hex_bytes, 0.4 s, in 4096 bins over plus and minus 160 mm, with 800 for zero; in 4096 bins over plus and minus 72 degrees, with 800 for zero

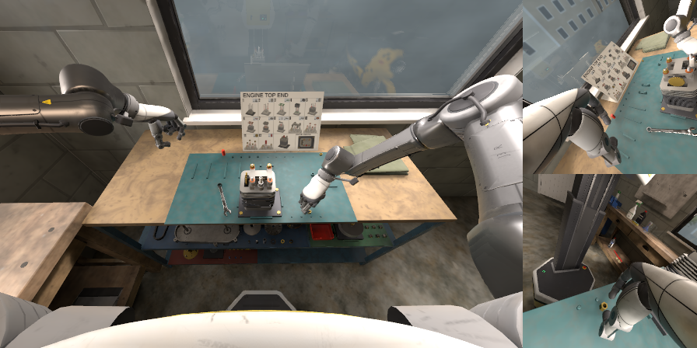R 201 642 347, 1 100 -7, -79 -4 -61, 12, tips 16 31 122, 18 71 124, 7 47 81, -11 43 72. L -287 373 447, 0 100 0, -58 0 -81, 13, tips 16 -30 123, 18 -72 124, 7 -47 80, -11 -44 71. Base. Head 0 50. Camera 671, 0 77 64, 100 0 0

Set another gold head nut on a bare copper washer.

81D8038C48008007FBE148008008008008008008008008008008008008047FE7FF800800800E03800800800800800800800800800800800800800800800800800
